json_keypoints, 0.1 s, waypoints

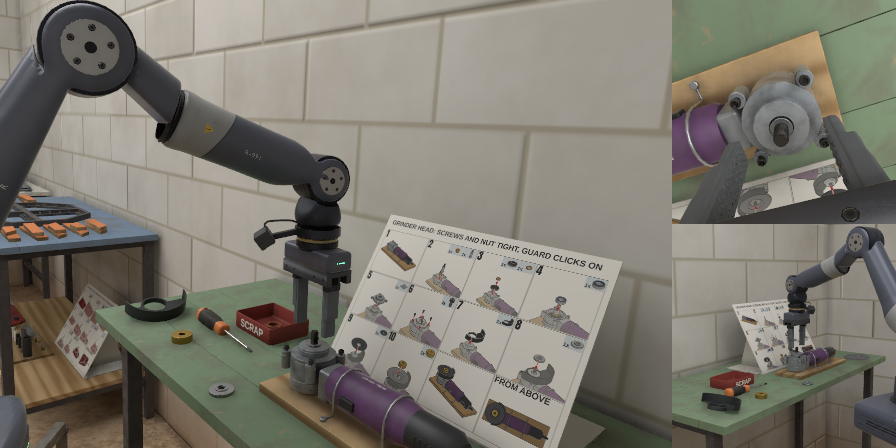R 570 102 124, 1 0 -100, -36 93 0, 60. Camera 348 -617 411, 32 93 -17, 95 -32 6
{"arm": {"points": [569.4, 101.5, 243.8, 585.0, 64.7, 123.9, 556.0, 138.8, 123.8]}}

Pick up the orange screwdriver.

{"arm": {"points": [551.1, 149.3, 253.7, 579.2, 120.5, 133.9, 524.5, 178.2, 133.6]}}
